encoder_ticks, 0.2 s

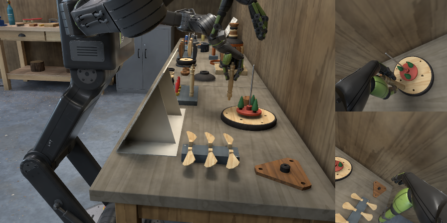R joints 98 54 -66 120 -104 98 -118, 448 -204 375, 0 0 -100, 100 0 0, 96, tips 15 -12 123, 21 106 124, 4 106 125, -13 107 122, -28 104 102. L joints 77 42 -83 118 44 -94 91, 482 153 171, -1 0 -100, -95 -30 1, 13, tips 15 -31 125, 24 -58 126, 6 -59 126, -9 -40 63, -22 -40 57. Torso joints 453. Base. Camera 362 -1007 464, -11 93 -36, 99 12 1
3167,2661,1295,3412,860,3165,700,96,15,-12,123,21,106,124,4,106,125,-13,107,122,-28,104,102,2921,2524,1103,3391,2545,981,3079,13,15,-31,125,24,-58,126,6,-59,126,-9,-40,63,-22,-40,57,453,0,0,2048

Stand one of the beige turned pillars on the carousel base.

3167,2661,1296,3413,861,3165,701,96,15,-12,123,21,106,124,4,106,125,-13,107,122,-28,104,102,2917,2395,1096,3282,2523,927,3146,0,16,-36,124,23,-55,125,6,-57,125,-10,-40,63,-22,-40,56,453,0,0,2048
